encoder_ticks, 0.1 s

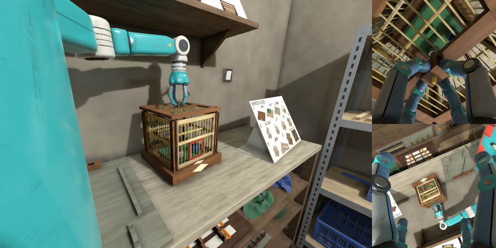R joints 62 63 -20 109 124 -97 -49, 369 -202 435, -15 62 -77, -39 68 62, 126, tips 0 -73 123, 72 0 123, 0 72 123, -72 0 123. L joints 57 83 -50 67 -88 94 3, 462 601 267, 0 -1 -100, 100 9 0, 25, tips 0 19 122, 15 0 122, 0 -19 123, -16 0 123. Torso joints 513. Base. Head 55 16. Camera 130 77 354, 55 79 -28, 82 -57 0
2749,2761,1818,3286,3460,949,1495,126,0,-73,123,72,0,123,0,72,123,-72,0,123,2699,2991,1485,2812,1047,3121,2077,25,0,19,122,15,0,122,0,-19,123,-16,0,123,513,0,0,2048,2674,2231

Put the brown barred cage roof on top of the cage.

2748,2762,1819,3287,3460,949,1495,126,0,-73,123,72,0,123,0,72,123,-72,0,123,2689,2988,1483,2816,1046,3109,2080,11,0,-9,102,-20,-3,94,0,19,90,21,-3,92,513,0,0,2048,2674,2231
